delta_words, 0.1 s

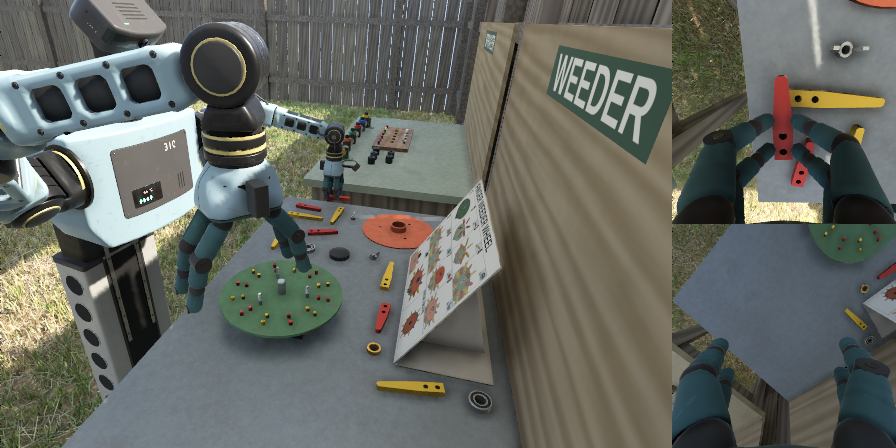R -94 260 376, 0 100 0, 81 0 59, 112, tips 19 -66 131, 19 66 131, -19 66 131, -19 -66 131. L 8 566 1318, 0 100 0, -23 0 -97, 15, tips 19 14 131, 19 -17 131, -19 -17 131, -19 16 131. Base. Camera 619, 1 46 89, 100 -3 0

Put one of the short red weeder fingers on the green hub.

R right 0r500500500 L left 1 up 16 near 63 tipaway 0 close 14t500490496i500517493m500517494r500485494 B500500500
